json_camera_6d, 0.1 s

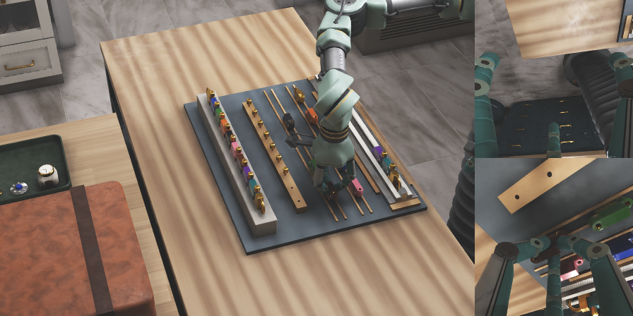R 207 61 1712, 2 74 67, 68 -50 53, 12, tips 0 -14 146, 11 6 146, -13 8 147. L 479 59 1349, 2 74 68, -64 -51 57, 142, tips 0 82 147, 71 -41 147, -71 -41 147. Base. Camera 2136, -2 -74 -67
{"right": {"position": [0.207, 0.061, 1.712], "rotation": [-0.733, -0.446, 0.514, 0.680, -0.504, 0.533], "gripper": 0.012, "thumb": [0.000, -0.014, 0.146], "index": [0.011, 0.006, 0.146], "middle": [-0.013, 0.008, 0.147]}, "left": {"position": [0.479, 0.059, 1.349], "rotation": [-0.768, 0.443, -0.462, -0.640, -0.510, 0.575], "gripper": 0.142, "thumb": [0.000, 0.082, 0.147], "index": [0.071, -0.041, 0.147], "middle": [-0.071, -0.041, 0.147]}, "base": [0.000, 0.000, 0.000]}

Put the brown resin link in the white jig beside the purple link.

{"right": {"position": [0.217, 0.029, 1.708], "rotation": [-0.733, -0.446, 0.514, 0.680, -0.504, 0.532], "gripper": 0.001, "thumb": [0.000, -0.007, 0.143], "index": [0.005, 0.002, 0.142], "middle": [-0.003, 0.002, 0.141]}, "left": {"position": [0.479, 0.059, 1.349], "rotation": [-0.768, 0.442, -0.463, -0.640, -0.510, 0.575], "gripper": 0.142, "thumb": [0.000, 0.082, 0.147], "index": [0.071, -0.041, 0.147], "middle": [-0.071, -0.041, 0.147]}, "base": [0.000, 0.000, 0.000]}
